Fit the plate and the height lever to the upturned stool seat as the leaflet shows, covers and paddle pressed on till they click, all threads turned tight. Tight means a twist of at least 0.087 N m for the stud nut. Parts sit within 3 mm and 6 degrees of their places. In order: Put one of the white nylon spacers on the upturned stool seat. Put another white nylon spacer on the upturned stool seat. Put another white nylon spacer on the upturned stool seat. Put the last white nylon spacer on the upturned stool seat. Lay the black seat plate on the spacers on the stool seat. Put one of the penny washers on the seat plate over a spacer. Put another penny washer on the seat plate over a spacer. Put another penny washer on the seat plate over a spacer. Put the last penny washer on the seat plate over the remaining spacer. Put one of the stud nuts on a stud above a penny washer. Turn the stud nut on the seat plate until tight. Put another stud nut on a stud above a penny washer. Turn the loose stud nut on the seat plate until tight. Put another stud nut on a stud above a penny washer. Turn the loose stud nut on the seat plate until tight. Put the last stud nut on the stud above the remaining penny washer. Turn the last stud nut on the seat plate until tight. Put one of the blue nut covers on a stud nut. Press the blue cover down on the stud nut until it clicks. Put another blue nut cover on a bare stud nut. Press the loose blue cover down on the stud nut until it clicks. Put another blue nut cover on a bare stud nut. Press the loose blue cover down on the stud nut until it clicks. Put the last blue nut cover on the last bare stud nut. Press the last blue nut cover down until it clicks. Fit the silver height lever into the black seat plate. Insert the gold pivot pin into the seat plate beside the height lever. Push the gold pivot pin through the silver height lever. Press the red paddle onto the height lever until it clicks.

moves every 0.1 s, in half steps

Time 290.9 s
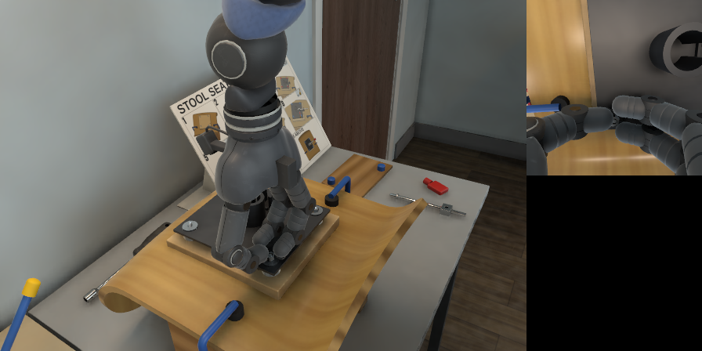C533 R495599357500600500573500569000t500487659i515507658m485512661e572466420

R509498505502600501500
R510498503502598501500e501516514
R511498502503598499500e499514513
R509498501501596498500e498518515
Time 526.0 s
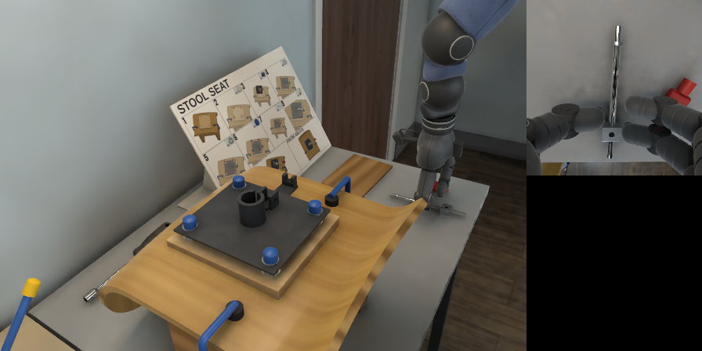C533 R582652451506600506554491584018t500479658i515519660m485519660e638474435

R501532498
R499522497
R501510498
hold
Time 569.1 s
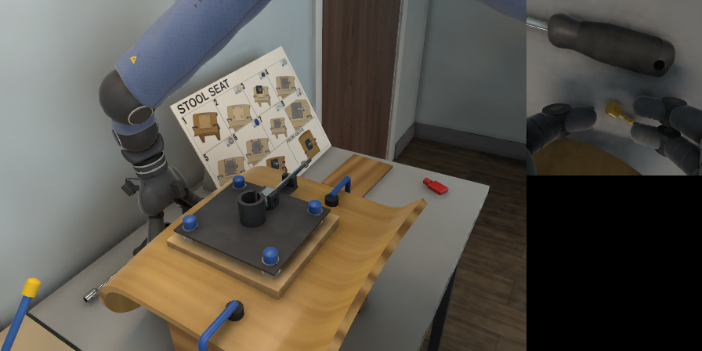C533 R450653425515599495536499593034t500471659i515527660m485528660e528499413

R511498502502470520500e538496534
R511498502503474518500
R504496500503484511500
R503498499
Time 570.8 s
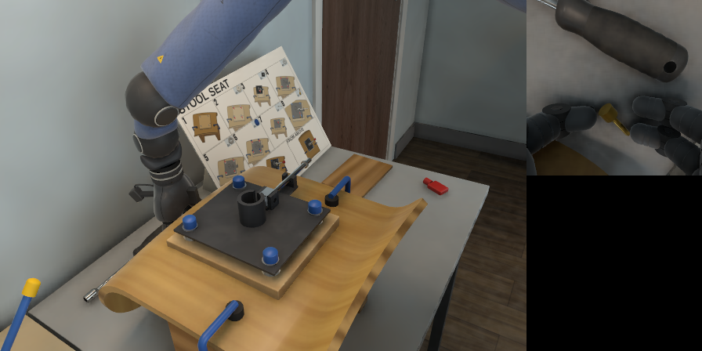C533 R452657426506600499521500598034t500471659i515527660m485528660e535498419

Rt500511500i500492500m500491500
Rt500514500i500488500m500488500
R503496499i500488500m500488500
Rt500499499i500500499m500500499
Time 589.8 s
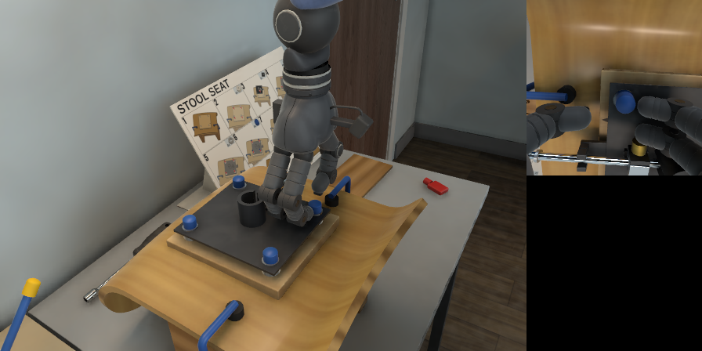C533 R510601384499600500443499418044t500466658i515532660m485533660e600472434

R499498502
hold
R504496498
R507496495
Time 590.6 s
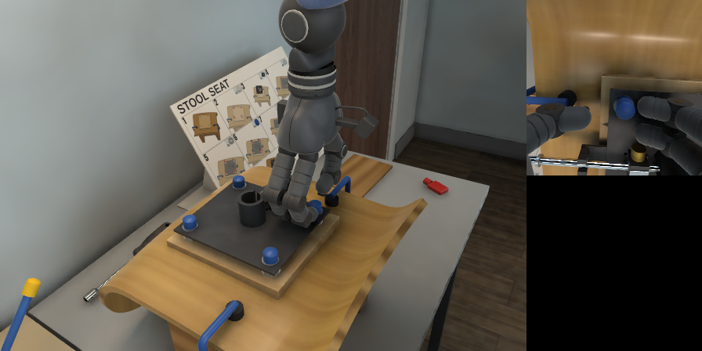C533 R512601383499600500444499417044t500466658i515532660m485533660e601472434

hold
hold
hold
R503486499
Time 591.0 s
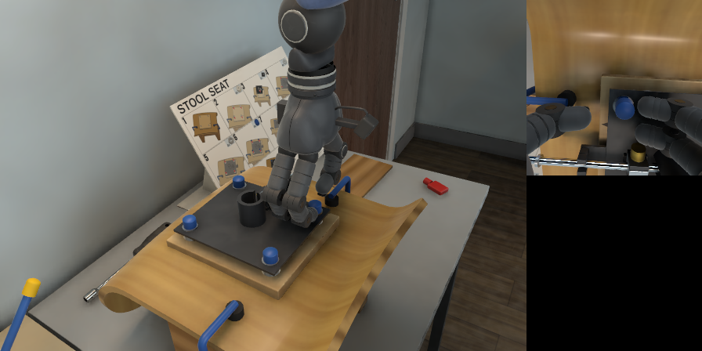C533 R512601383499600500443499418044t500466658i515532660m485533660e601472434

R504478498
R504482498
hold
hold
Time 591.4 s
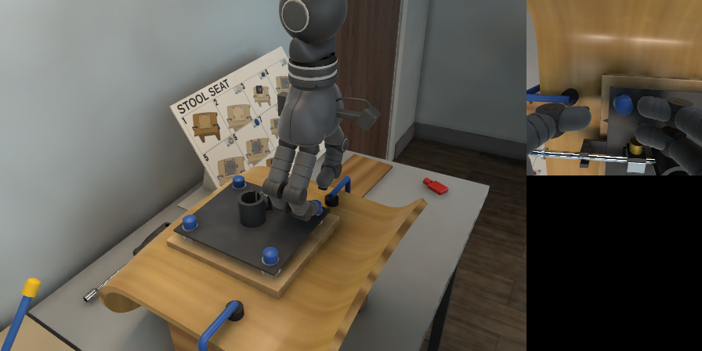C533 R512598383499600500443499418044t500466658i515532660m485533660e602471433

hold
hold
R503480499t500503500i500497500m500497500
R504464500i500499500m500499500
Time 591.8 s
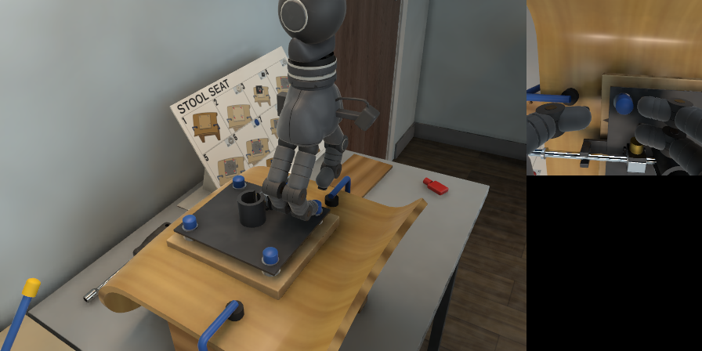C533 R512598383499600499443499418044t500466658i515532660m485533660e603470433

R518460513500502500500t500503500i500498500m500497500
R535466532500504500500t500502500m500499500
R554478554500506500500t500501500m500499500e578490496
R567492568500508500500t500502500i500499500m500499500e591492495
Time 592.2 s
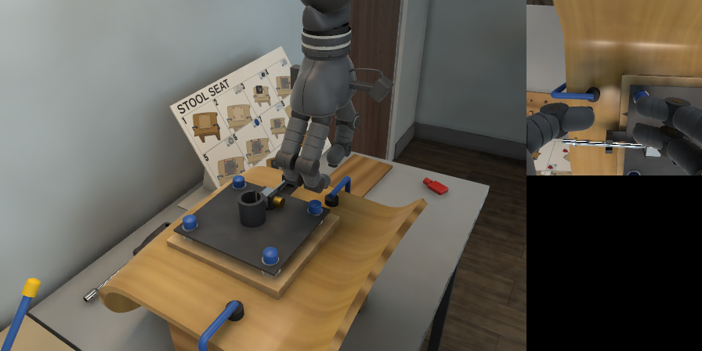C533 R518590390499600499441499419038t500469658i515530660m485530660e615467431

R573496574501508498500t500500501
R574496575501508498500t500499500
R574496575501508498500t500499500
R576498576503508499500
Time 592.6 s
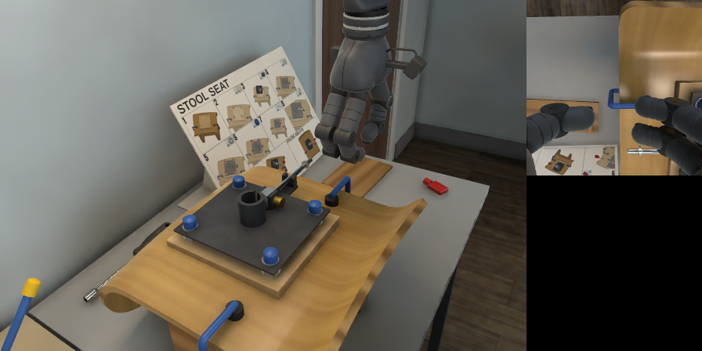C533 R534590407499600499437499423038t500469659i515529660m485529660e637466429

R576496576503508499500
R574496575501508498500
R574496577501508498500
R574498577503508499500
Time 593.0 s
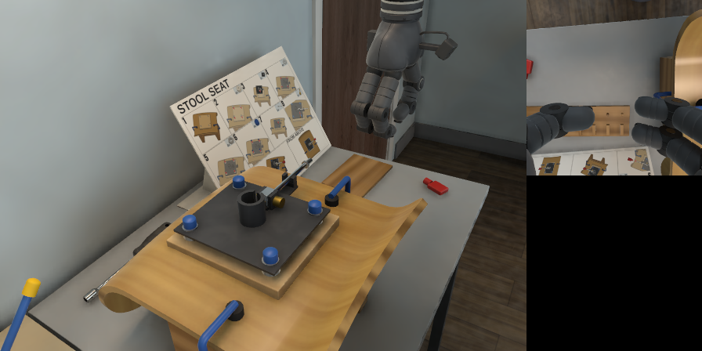C533 R550590423499600499432499427038t500469659i515529660m485529660e655466424

R574500575503508499500
R573500574501508498500e557514489
R570504575501508498500e561546510
R570510575503510499500e566576526
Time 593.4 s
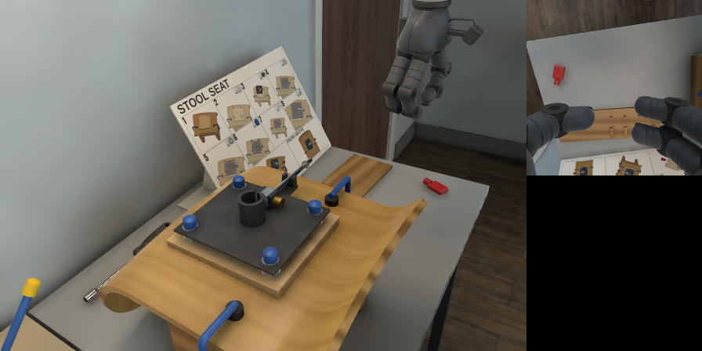C533 R566591440499600499428498431038t500469659i515529660m485529660e671470421

R570516575503508499500e563590531
R568522574502508497500e555594532
R564530569502508497500e546592529
R560540564504508498500e539588525
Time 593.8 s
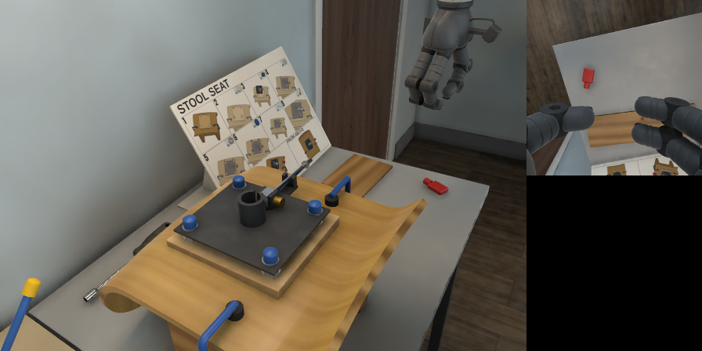C533 R580596455499600499424498435038t500469659i515529660m485529660e686490426

R553558556504508498500e529574521
R543574545502508497500e512552519
R524588527502508497500e487502511
R509598512503508499500e463470509
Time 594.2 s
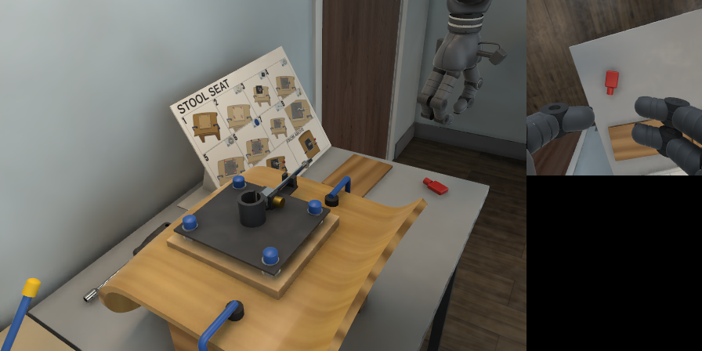C533 R591610467499600499420499440038t500469659i515529660m485529660e690500428

R499600502503508499500e461490519
R498596499503508499500
R499588497502506501500
R499574497502504501500
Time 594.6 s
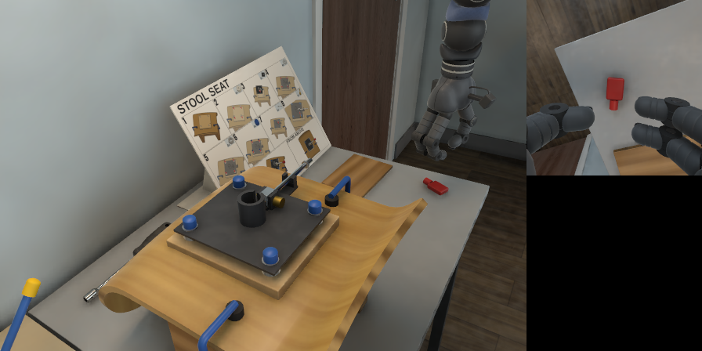C533 R592634468500600499417500445038t500469659i515529660m485529660e685502433

R498556496502504501500
R495538497
R498518496
hold
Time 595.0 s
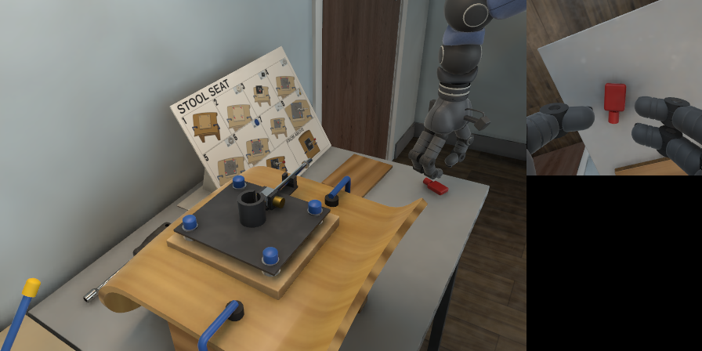C533 R592644468500600500416500446038t500469659i515529660m485529660e684507435

hold
R498496499
hold
hold
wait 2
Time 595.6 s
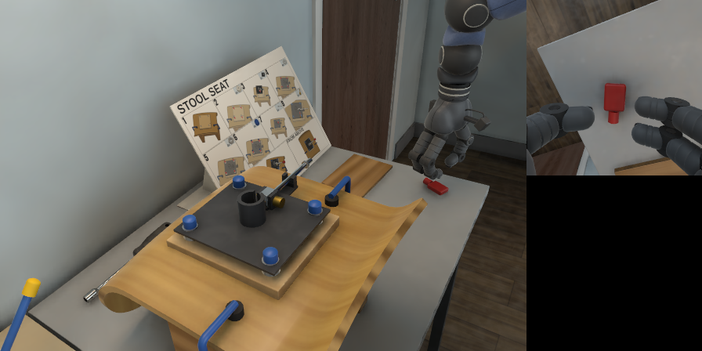C533 R592644468500600500416499446038t500469659i515529660m485529660e684507435

R498498496e493512508
R495498497e493512508
Re492508507
hold
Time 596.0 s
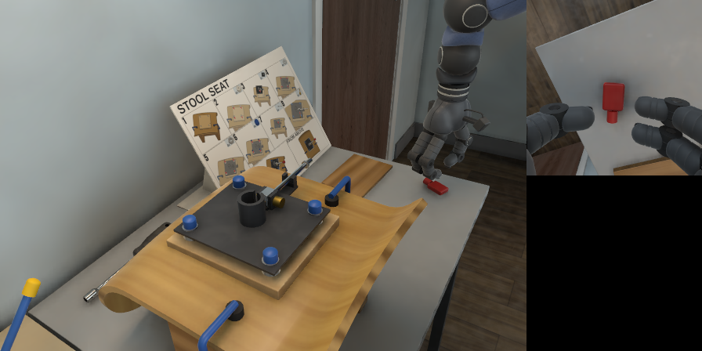C533 R591644467500600500416499446038t500469659i515529660m485529660e684508436

hold
R499514497501500498500
R499530497
R499540497501498498500
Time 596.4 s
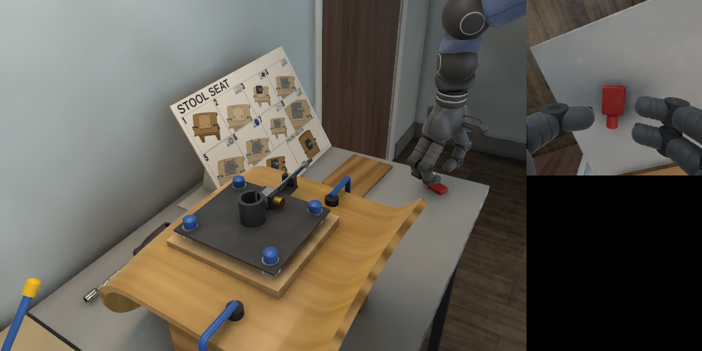C533 R591649468500600500416500446038t500469659i515529660m485529660e683509437

R501540498
R499532497e492526514
R499524497e496526511
R498512496
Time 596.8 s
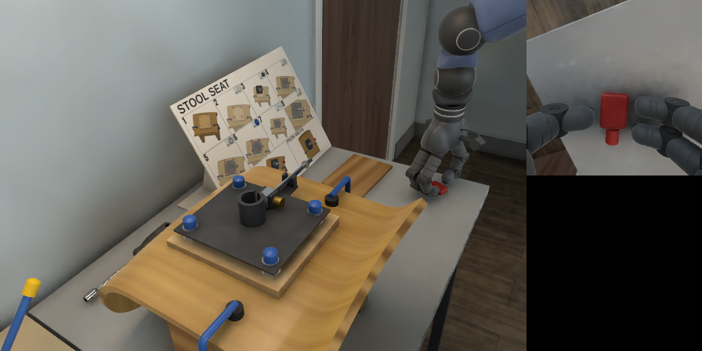C533 R591656467501600500416501446038t500469659i515529660m485529660e681513439

hold
hold
hold
Rt500505500i500496500m500496500
hold
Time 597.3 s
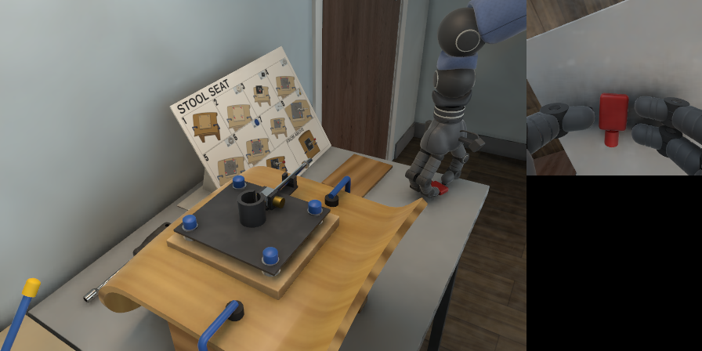C533 R591656467501600500416501446038t500469659i515529660m485529660e681514439

Rt500505500i500496501m500496501
Rt500503500i500496500m500496500
Rt500502500i500495500m500495500
Rt500502500i500495500m500495500
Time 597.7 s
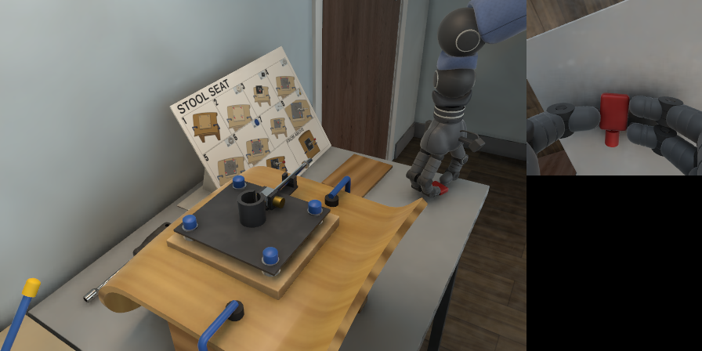C533 R591656467501600500416501446027t500475659i515524660m485524660e681514439

Rt500499500i500500501m500500501
Rt500507496i500494497m500494497
Rt500516491i500488493m500488493
Rt500519489i500485491m500485491
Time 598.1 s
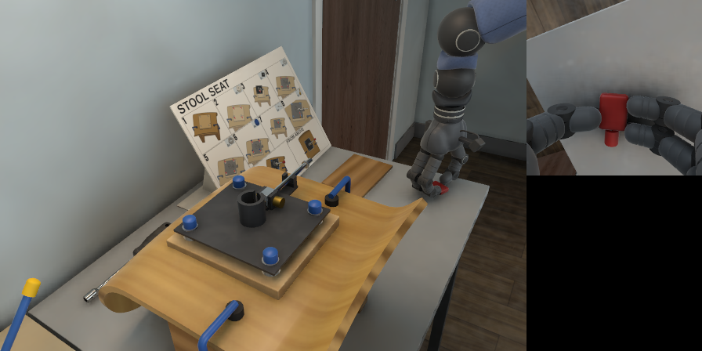C533 R591656467501600500416501446023t500476658i515521659m485521659e681513439

R499492497t500517490i500487493m500486493
R498480496t500520489i500484494m500485494
R492464493500498500500t500521488m500484493
R483450486500494500500t500522487i500483493
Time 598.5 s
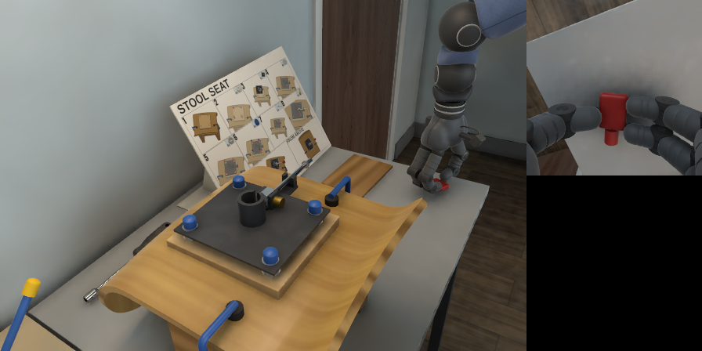C533 R591653467501600500416501445022t500476659i515521659m485521659e681511438

R467446477500484500500i500483492m500483492
R450446467500466500500e467478509
R440448461501452498500t500523485i500482491m500482491e457482515
R436448459501448498500e450478515
